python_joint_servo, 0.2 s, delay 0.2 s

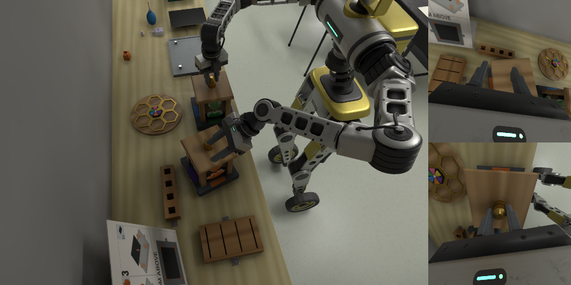R joints 80 24 -79 86 -100 96 134, 486 -84 201, 0 0 -100, -96 -28 0, 28. L joints 114 58 -124 114 -129 51 74, 547 260 257, 71 0 -71, 0 -100 0, 50. Torso joints 474. Base. Camera 623 685 972, -10 -53 -84, -98 19 -1
right.servo_j([1.390, 0.413, -1.373, 1.495, -1.751, 1.681, 2.337])
right.gripper.move(0.028)
left.servo_j([1.983, 1.007, -2.159, 1.991, -2.255, 0.889, 1.298])
left.gripper.move(0.050)
torso.move(0.474)
base.move(0.000, 0.000, 0.000)

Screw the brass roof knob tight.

right.servo_j([1.374, 0.409, -1.350, 1.493, -1.767, 1.696, 2.751])
right.gripper.move(0.025)
